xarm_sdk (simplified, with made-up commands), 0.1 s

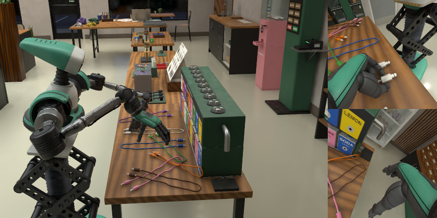R 472 -328 263, 1 0 -100, 99 -17 1, 96, tips 15 -12 123, 21 106 124, 4 106 125, -13 107 122, -28 104 102. L 344 345 15, -46 -1 -89, 5 100 -3, 12, tips 16 -28 124, 15 -66 125, 7 -44 75, -10 -40 66, -21 -39 60. Base. Camera 453 -1578 875, 5 93 -36, 100 -6 -2
right.set_servo_cartesian([472.4, -328.2, 263.0, 179.5, 0.0, 80.2])
right.set_gripper_position(850)
right.move_thumb(14.9, -12.0, 123.1)
right.move_index(21.1, 105.7, 124.2)
right.move_middle(4.0, 106.3, 125.3)
right.move_ring(-12.5, 106.7, 121.6)
right.move_little(-28.1, 104.4, 102.2)
left.set_servo_cartesian([343.7, 345.2, 15.0, -177.8, -27.3, 176.2])
left.set_gripper_position(110)
left.move_thumb(16.0, -27.5, 124.0)
left.move_index(15.4, -66.2, 125.3)
left.move_middle(6.5, -43.6, 74.5)
left.move_ring(-9.9, -40.5, 66.4)
left.move_little(-21.5, -39.1, 59.5)
base.move(0.0, 0.0, 0.0)

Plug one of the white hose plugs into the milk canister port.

right.set_servo_cartesian([472.2, -328.2, 263.0, 179.4, 0.0, 80.2])
left.set_servo_cartesian([343.1, 345.4, 5.6, -177.8, -27.3, 176.2])
left.set_gripper_position(109)
left.move_thumb(15.2, -27.7, 124.1)
left.move_index(15.3, -65.4, 125.3)
left.move_middle(6.4, -43.5, 74.1)
left.move_ring(-9.9, -40.5, 66.6)
left.move_little(-21.8, -39.1, 59.6)
base.move(-0.2, -0.1, 0.0)
